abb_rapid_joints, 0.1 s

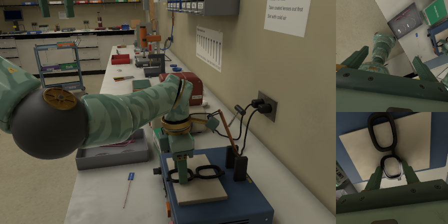R joints 19 57 -24 83 86 -98 82, 401 -501 1018, 4 -5 -100, -71 -71 0, 49. L joints 118 -5 -95 70 -100 114 -143, 404 -82 1395, 0 0 -100, 0 -100 0, 110. Torso joints 553. Camera -45 -800 1412, 74 55 -39, 59 -81 -3
T_ROB_R: MoveAbsJ [18.9,57.2,-24.0,82.7,86.2,-98.0,81.7], vmax, fine, tool0;
T_ROB_R: g_MoveTo 49.4;
T_ROB_L: MoveAbsJ [118.2,-4.6,-94.6,70.0,-99.7,114.0,-143.2], vmax, fine, tool0;
T_ROB_L: g_MoveTo 110.0;
Set_torso [552.9];

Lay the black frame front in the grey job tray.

T_ROB_R: MoveAbsJ [18.5,58.8,-23.8,85.7,88.1,-99.6,84.3], vmax, fine, tool0;
T_ROB_R: g_MoveTo 45.4;
T_ROB_L: MoveAbsJ [118.2,-4.5,-94.6,70.2,-99.7,114.0,-143.1], vmax, fine, tool0;
